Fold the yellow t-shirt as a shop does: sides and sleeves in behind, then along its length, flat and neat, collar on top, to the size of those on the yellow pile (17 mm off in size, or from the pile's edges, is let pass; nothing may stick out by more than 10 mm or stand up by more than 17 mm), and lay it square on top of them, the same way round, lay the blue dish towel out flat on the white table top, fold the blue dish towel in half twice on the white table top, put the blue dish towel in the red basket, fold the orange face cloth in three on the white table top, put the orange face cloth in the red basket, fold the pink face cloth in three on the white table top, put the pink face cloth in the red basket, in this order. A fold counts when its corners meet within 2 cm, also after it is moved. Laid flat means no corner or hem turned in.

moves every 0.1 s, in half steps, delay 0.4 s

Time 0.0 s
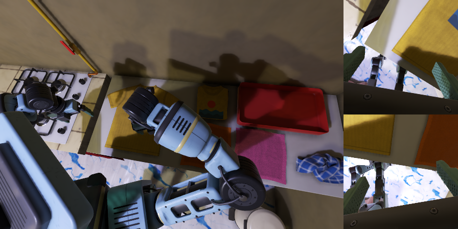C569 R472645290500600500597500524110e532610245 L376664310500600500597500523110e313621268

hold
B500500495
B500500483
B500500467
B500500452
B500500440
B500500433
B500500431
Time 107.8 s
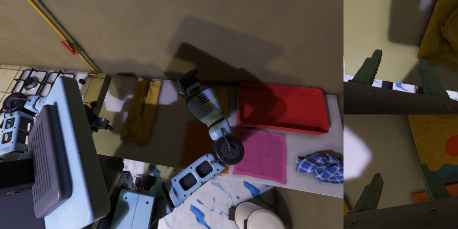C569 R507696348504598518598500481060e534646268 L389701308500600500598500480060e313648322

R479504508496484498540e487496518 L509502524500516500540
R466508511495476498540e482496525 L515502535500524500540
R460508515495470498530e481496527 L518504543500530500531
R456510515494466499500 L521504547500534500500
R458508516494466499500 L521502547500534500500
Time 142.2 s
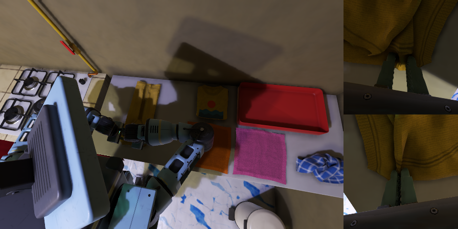C569 R439724293500600501519499598004e516664285 L406724301501600500480500402017e332665323

hold
L500508500500500500497
hold
hold
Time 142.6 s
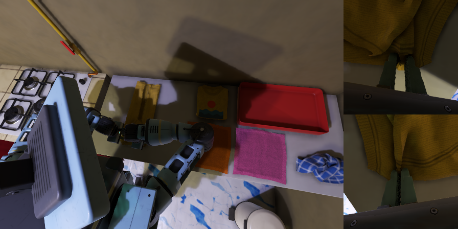C569 R439724293500600501519499598004e516664285 L406724301500600501480501402013e332665323

hold
hold
L498506499
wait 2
L498508499499500502497
L498508499499500502508
hold
L500508500500500500497
hold
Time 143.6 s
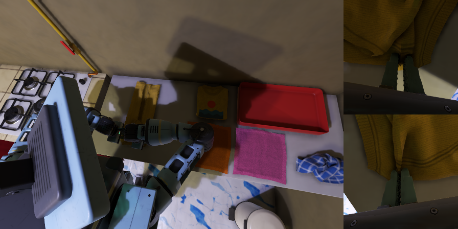C569 R439724293500600501519499598004e516664285 L406724301500600500480500402010e332665323

hold
hold
hold
hold
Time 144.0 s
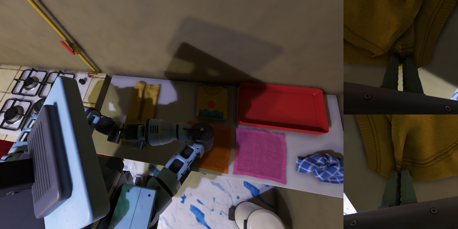C569 R439724293500600501519499598004e516664285 L406724301500600500480500402006e332665323

R500490500500500500497 L498496499498498499497
R500478500 L498486499
R500466500498502499500 L500472500
R500458500 L501462498
R500454500 L501456498
R500454500500500500504 L499456497498500499504
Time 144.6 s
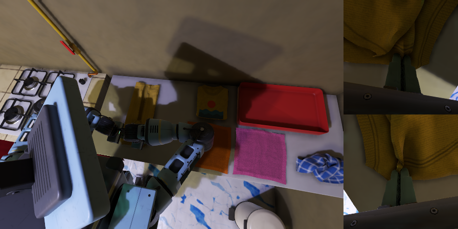C569 R439723293500600501519499598003e516664285 L405723301500600500481500402004e332664323

R500454500 L499458497
R500452500 L499458497
R500454500 L500456496
R500454500 L500456496
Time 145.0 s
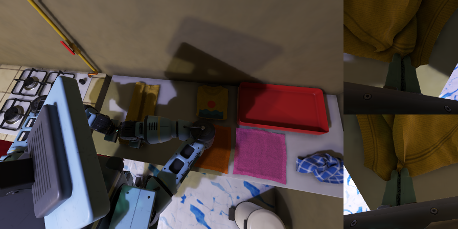C569 R439714293500600500520500598003e516659286 L406715301500600500481500402004e332661324

R500454500 L499456497
R500454500e500466504 L499456497
R499464502 L499466497
R500476500 L501478498
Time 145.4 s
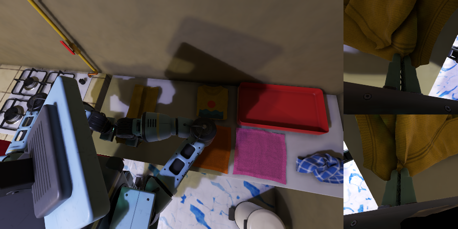C569 R439704293500600500520500598003e516654287 L405706300501600499481500402004e332656325

R502488501 L501488498
L500496500
hold
hold
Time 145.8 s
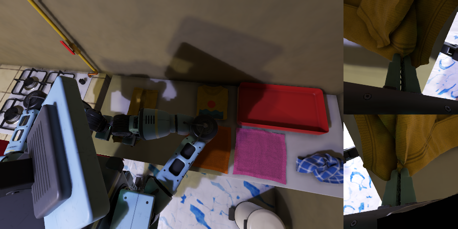C569 R439695293500600500520500598003e516648288 L405698299501600499481500402004e333651325

hold
B499500500
B491500500
B476500500
B461500500
B451500500
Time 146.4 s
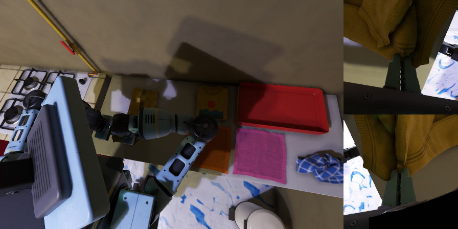C569 R439694293500600500520500598003e516647288 L405697299501600499481499402004e333651325

B447501500
B451501500
B461500500
B477500500
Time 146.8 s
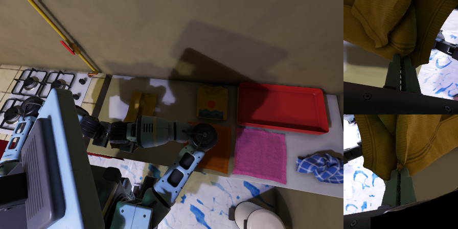C569 R438694285500600499520501598003e514647279 L404697291501600499481499402004e331651317

hold
hold
hold
hold
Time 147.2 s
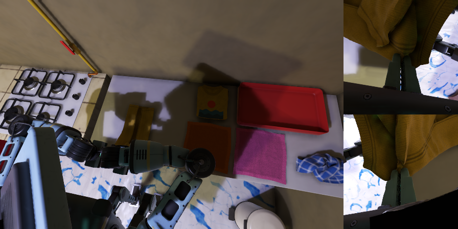C569 R434694261500600500520500598003e511647259 L400697268501600500481500402004e328651296

hold
hold
hold
hold
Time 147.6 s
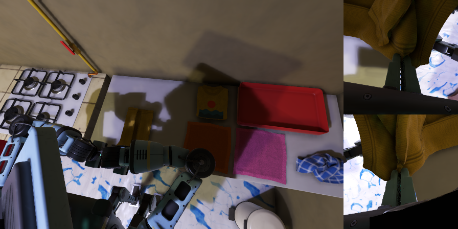C569 R434694262500600500520500598003e510647257 L400697269501600499481499402004e328651294

hold
R498490499496500500500 L499490497496500500500
R498480499490498502500 L499478497490498502500
R498470499483496503500 L497468497485498504500
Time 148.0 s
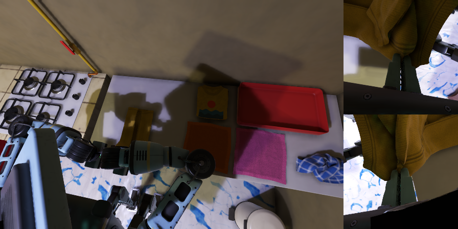C569 R434694262500600500520500598003e510647257 L400697268501600499481499402004e328651294

R497462497480496504500 L496462494480498504500
R497460497479496504500 L498460495479498504500
R497464497479498502500 L498462495478498505500
R499468497479498504500 L498464495478498505500
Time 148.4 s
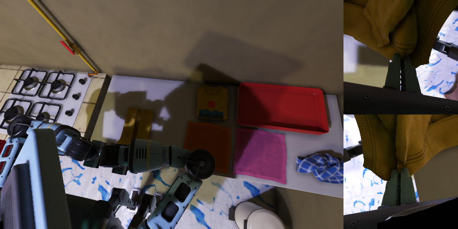C569 R434691262499600495519505598003e510646257 L400694268500600495482495402004e327650294

R499468497479498504500 L498466495479498504500
R499470497477500503500 L499470497479500504500e497480501
R499472497479500504500 L499472497479500504500e497470501
R499472497479500504500 L499472497479500504500e502480501
